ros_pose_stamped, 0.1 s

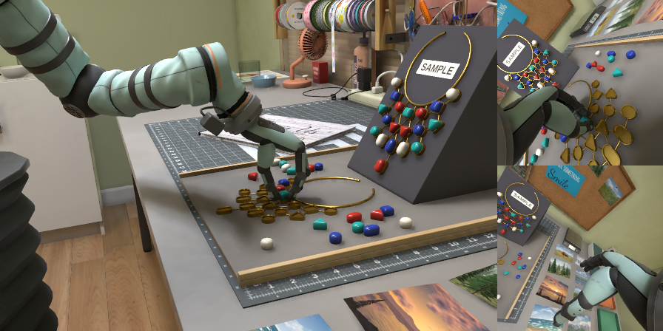R 464 56 325, 0 0 -100, 100 0 0, 81, tips 13 -10 103, 18 89 104, 3 90 105. L 452 288 27, 0 0 -100, -98 -21 0, 10, tips 13 -26 105, 18 -48 105, 3 -50 106. Camera 485 -395 286, -11 95 -30, 99 10 -7
right_pose: {position: {x: 0.4640, y: 0.0556, z: 0.3249}, orientation: {x: -0.707, y: -0.707, z: 0.002, w: 0.000}}
right_gripper: {position: 0.0806}
right_thumb: {thumb_x: 0.0126, thumb_y: -0.0103, thumb_z: 0.1033}
right_index: {index_x: 0.0178, index_y: 0.0890, index_z: 0.1043}
right_middle: {middle_x: 0.0034, middle_y: 0.0896, middle_z: 0.1053}
left_pose: {position: {x: 0.4518, y: 0.2876, z: 0.0265}, orientation: {x: -0.778, y: 0.628, z: -0.001, w: 0.000}}
left_gripper: {position: 0.0100}
left_thumb: {thumb_x: 0.0132, thumb_y: -0.0264, thumb_z: 0.1049}
left_index: {index_x: 0.0183, index_y: -0.0483, index_z: 0.1053}
left_middle: {middle_x: 0.0025, middle_y: -0.0498, middle_z: 0.1058}

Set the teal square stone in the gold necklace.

right_pose: {position: {x: 0.4638, y: 0.0556, z: 0.3251}, orientation: {x: -0.707, y: -0.707, z: 0.002, w: 0.001}}
left_pose: {position: {x: 0.4519, y: 0.2878, z: 0.0276}, orientation: {x: -0.779, y: 0.628, z: -0.001, w: 0.000}}
left_gripper: {position: 0.0151}
left_thumb: {thumb_x: 0.0132, thumb_y: -0.0234, thumb_z: 0.1049}
left_index: {index_x: 0.0183, index_y: -0.0505, index_z: 0.1053}
left_middle: {middle_x: 0.0030, middle_y: -0.0519, middle_z: 0.1058}
